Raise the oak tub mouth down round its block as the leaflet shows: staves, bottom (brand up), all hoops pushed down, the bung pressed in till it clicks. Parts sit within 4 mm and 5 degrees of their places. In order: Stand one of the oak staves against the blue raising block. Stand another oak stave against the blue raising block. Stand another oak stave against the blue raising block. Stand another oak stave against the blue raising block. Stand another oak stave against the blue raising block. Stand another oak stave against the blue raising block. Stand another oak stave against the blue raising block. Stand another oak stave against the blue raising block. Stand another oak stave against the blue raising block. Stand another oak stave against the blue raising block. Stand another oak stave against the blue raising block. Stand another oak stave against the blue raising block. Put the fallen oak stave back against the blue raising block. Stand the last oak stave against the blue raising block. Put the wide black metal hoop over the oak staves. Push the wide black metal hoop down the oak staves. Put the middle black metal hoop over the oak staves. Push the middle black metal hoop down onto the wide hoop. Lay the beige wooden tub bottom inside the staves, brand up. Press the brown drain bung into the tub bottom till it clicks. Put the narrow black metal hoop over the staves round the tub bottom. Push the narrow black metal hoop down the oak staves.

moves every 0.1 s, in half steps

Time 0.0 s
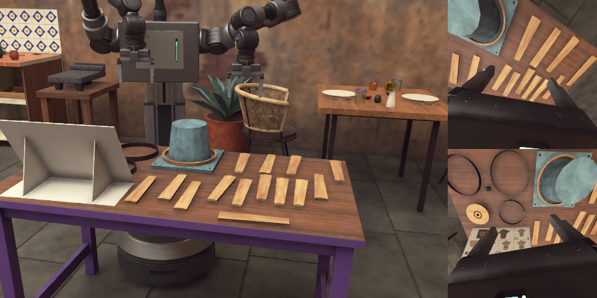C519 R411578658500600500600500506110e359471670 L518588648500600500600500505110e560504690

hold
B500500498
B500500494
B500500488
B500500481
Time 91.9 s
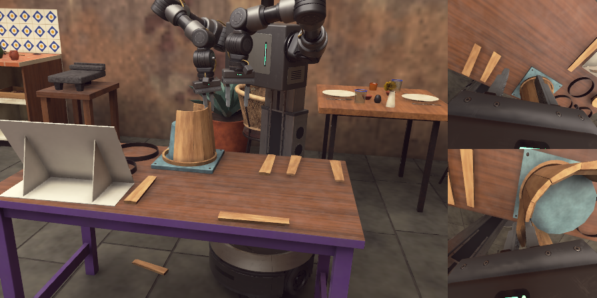C519 R483610674511599503404511476013e436505705 L510589614500600500401500487054e563501590

R487522498
R494522500
R500520500
R499514498500500500500
hold
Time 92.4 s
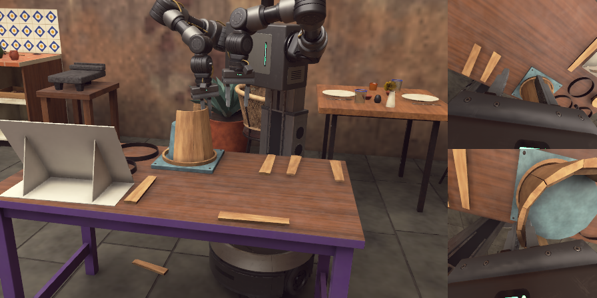C519 R481615673511599503404511476013e435509704 L510589614500600500401500487054e564501590

R498502501500500500513
hold
R500502500500500500500
hold
R500496500
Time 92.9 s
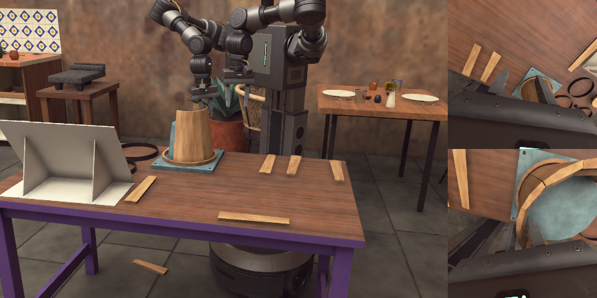C519 R481615673512599503404512476026e434510704 L510589614500600500401500487054e563501590

R498484501
R496464501
R494424500e507436533
R494392500e512414548
R496396498e510424546
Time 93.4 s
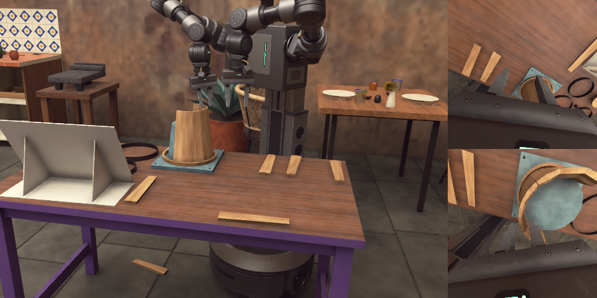C519 R480601673511599503404512476026e436498711 L510589614500600500401500487054e564501590

R497424500
R497460500
hold
hold
R500500500
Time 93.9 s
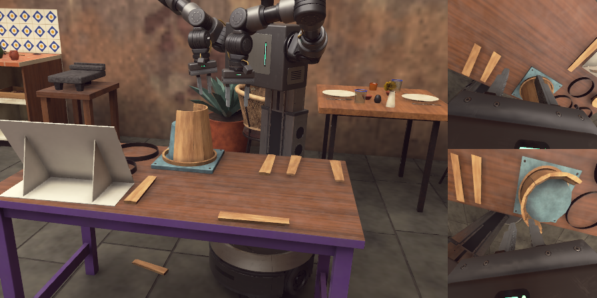C519 R479590673512599503404512476026e437491715 L510589614500600500401500487054e564501590

B500500499
B500500489
B500500472
R497502503 L496500501 B500500456
L493498504 B500500450
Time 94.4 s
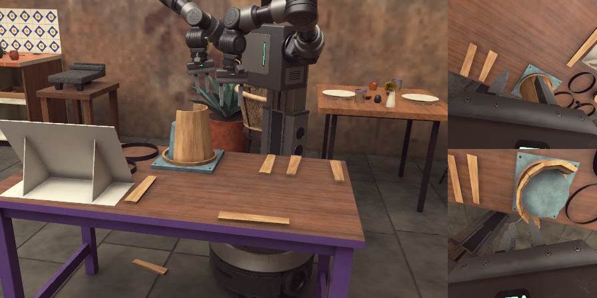C519 R476590678511599502402512483026e436491724 L502589617499600500400499494054e553501589

B500500457
B500500472
R504498498 L505500497
R505498494 L508502494
hold
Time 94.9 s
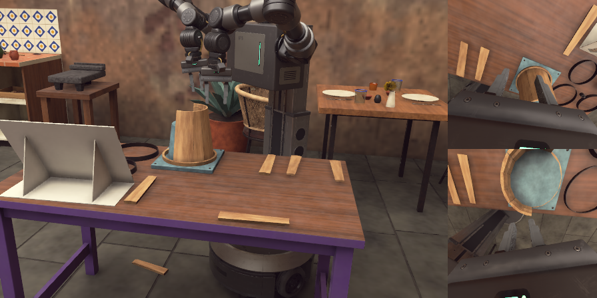C519 R471590686512599501401512492026e435491734 L491589622500600500400500503054e540501590

R500500500
hold
hold
hold
hold
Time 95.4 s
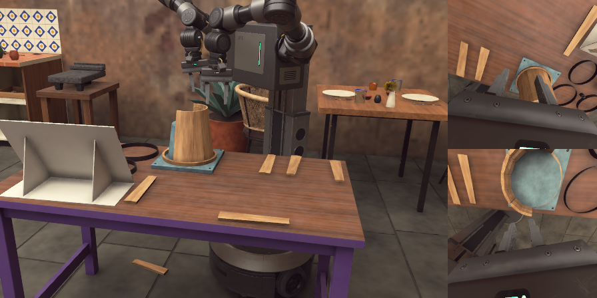C519 R471590686512599501401512491026e435491734 L491589622500600500400500503054e541501590

hold
hold
R498492496498504499510 L502504494500496500500
R499480486497510497500 L507514482500490500500
R499452465493524496500 L518532455500478500500
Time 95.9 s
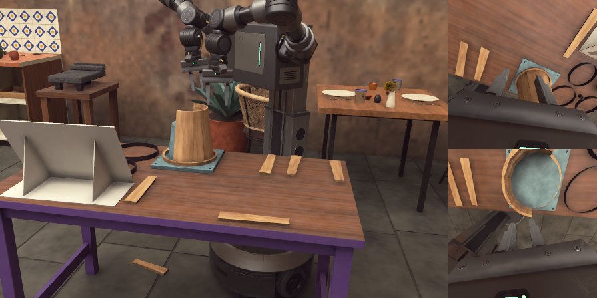C519 R471588685513599500401513495033e435491735 L492590621500600500400500500054e542502589

R496426444491538495500 L525550427500466500500
R494406430489548491500 L533562409500458500500
R495398422488552487500 L536568402500454500500
R494394421487554484500 L539570399500452500500e556552469
R492394423489554482500 L538570401500452500500e550548475
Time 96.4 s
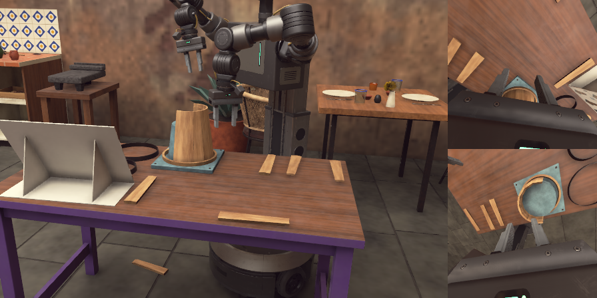C519 R469565667518597483409523534036e438485739 L500606598500600501407500463054e554516579

R494392421490554481500 L536570399497452500500e548548478
R495394422491552479500 L536570399497452500500e542552481
R495396422491550477500 L537570398500452500500e536548486
R494402427491548477500 L537570398500452500500e525546490
R494422442493538481500 L534570398499450502500e518552491
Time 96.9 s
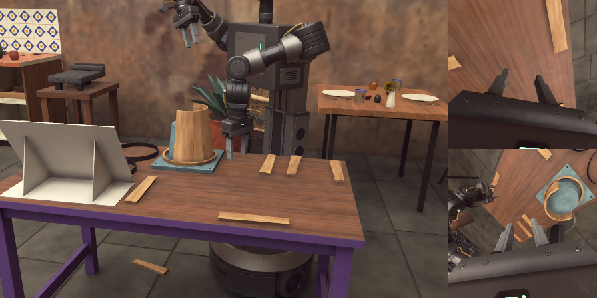C519 R468537646525591466440542568036e444480736 L510625571500600501432501427054e564529575

R496446462496526486500 L534570398497450500500e515562492
R497474482498512493500 L536570399497452500500e504558495
L535570401497452500500
R500500500 L531564405499456502500
L526556417499462502500
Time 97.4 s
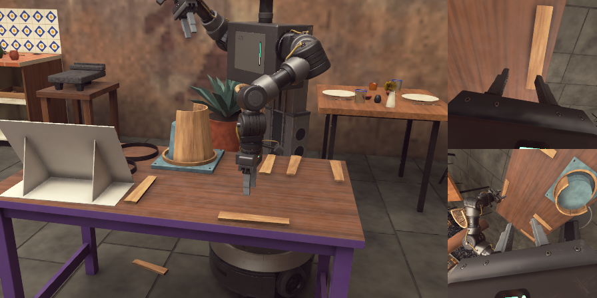C519 R467530641526588461451547574036e447479733 L520644545501600501469501405054e564543574

R500500500 L517538443499472502500
L508520470497484500500
L499506489
hold
hold
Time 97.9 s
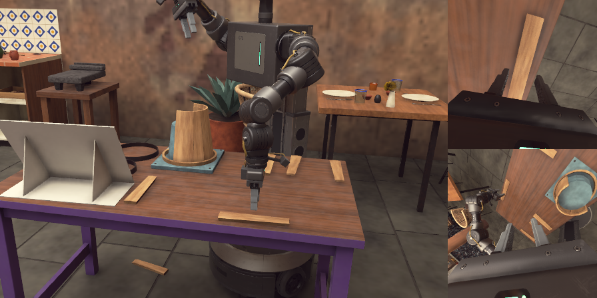C519 R467530641526588461451547574036e447479733 L522649536500600500482500402054e560549575

hold
hold
hold
L499504502
L499512502
L500528500
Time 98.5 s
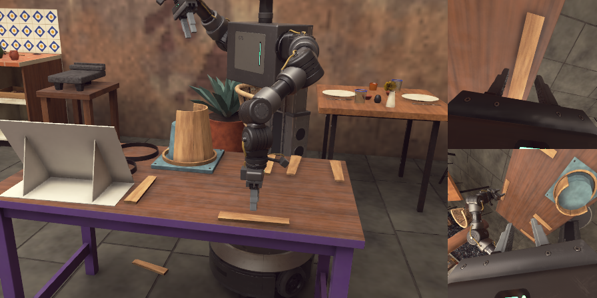C519 R467530641526588461451547574036e447479733 L522650537500600500482500402054e560550575

L500544500
L500550500502500501500
L500548500
L500534500
L499520502
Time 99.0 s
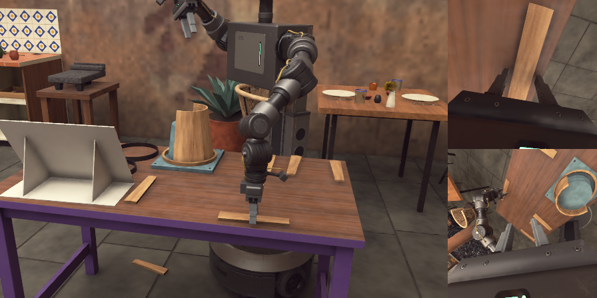C519 R467530641526588461451547574036e447479733 L522662537500600501482501402054e556558577

hold
L500502500500500500460
L500500500500500500460
L500500500500500500460
L500498500500500500460
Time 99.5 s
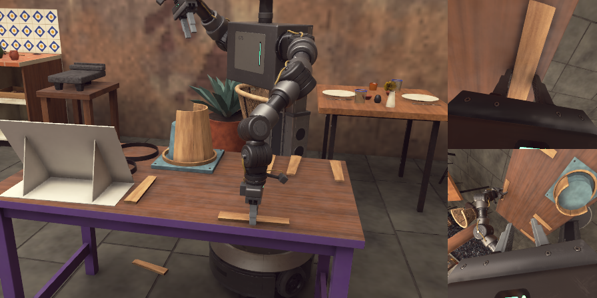C519 R467530641526588461451547574036e447479733 L522663536500600501482501402040e555559577

L500498500498500499490
L502498501498500499490
L502496501500500500490
L500478500
L499454502502502501500
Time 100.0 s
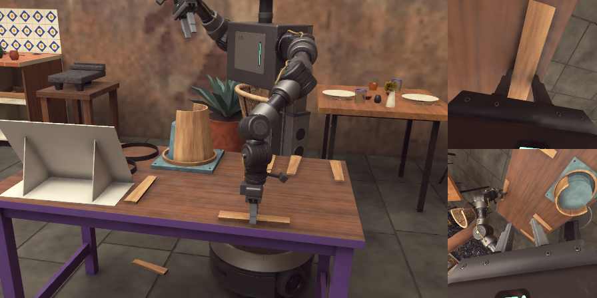C519 R467530641526588461451547574036e447479733 L522661536500600500482500402039e556558577

L492430512503514503500
L488416526506532505500
L479422546511554509500
L471434559515572516500
L464438567514582520500
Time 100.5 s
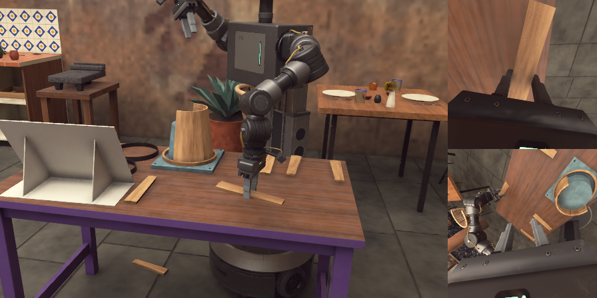C519 R467530641526588461451547574036e447479733 L518643545494600508448504415039e564544574

L464438570513586524500
L465436572511586528500
L466436571509584529500
L463436571508586533500
L463436571506584536500
